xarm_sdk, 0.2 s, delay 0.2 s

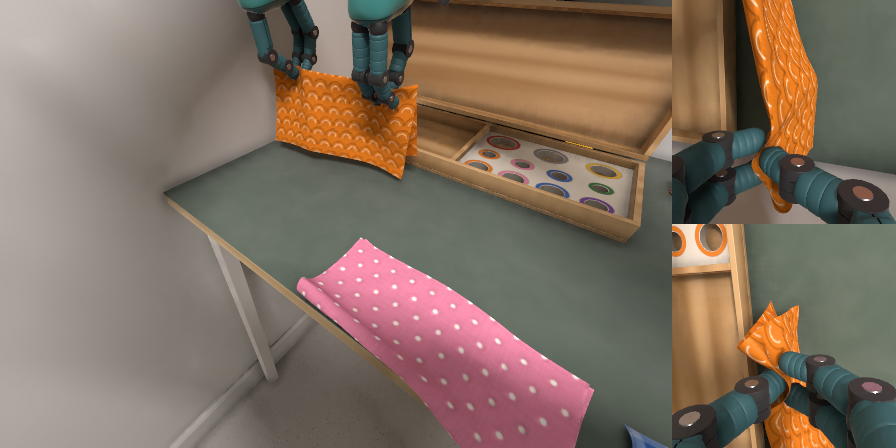R 593 18 137, 21 -13 -97, -84 48 -25, 0, tips 0 -7 147, 12 5 148, -12 6 148. L 655 169 136, 20 -10 -98, -85 48 -22, 0, tips 0 -7 142, 12 -19 145, -12 -18 145. Base. Head 10 42. Camera 190 15 263, 73 13 -67, 18 -98 0
right.set_servo_cartesian([593.0, 18.3, 136.8, -165.6, -0.6, -119.7])
right.set_gripper_position(0)
right.move_thumb(0.0, -6.7, 146.8)
right.move_index(11.5, 4.8, 147.9)
right.move_middle(-11.5, 6.0, 148.1)
left.set_servo_cartesian([655.2, 168.6, 136.3, -167.2, 0.4, -119.2])
left.set_gripper_position(0)
left.move_thumb(0.0, -6.6, 141.5)
left.move_index(11.5, -19.3, 145.1)
left.move_middle(-11.5, -18.4, 145.2)
base.move(0.0, 0.0, 0.0)
head.move(10.1, 42.0)

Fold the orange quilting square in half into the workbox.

right.set_servo_cartesian([609.4, 8.2, 156.3, -160.7, -0.6, -119.7])
right.set_gripper_position(1)
right.move_thumb(0.0, 6.2, 141.0)
right.move_index(11.5, -4.8, 143.9)
right.move_middle(-11.5, -4.3, 143.6)
left.set_servo_cartesian([671.6, 158.6, 153.8, -162.0, 0.5, -119.1])
left.set_gripper_position(1)
left.move_thumb(0.0, -9.4, 140.0)
left.move_index(11.5, -15.5, 144.1)
left.move_middle(-11.5, -15.1, 144.2)
base.move(0.1, 0.0, 0.0)
